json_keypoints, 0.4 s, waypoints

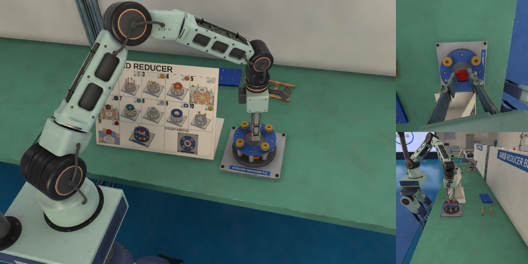R 444 -390 113, 0 0 -100, -98 -22 0, 31. Base. Camera -387 -499 1024, 64 23 -74, 25 -96 -8
{"arm": {"points": [443.5, -389.5, 233.1, 468.3, -384.0, 113.1, 418.9, -395.2, 113.0]}, "base": [0.0, 0.0, 0.000]}

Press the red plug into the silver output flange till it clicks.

{"arm": {"points": [443.4, -389.5, 236.7, 475.6, -382.4, 116.8, 411.6, -397.0, 116.7]}, "base": [0.1, 0.1, 0.000]}
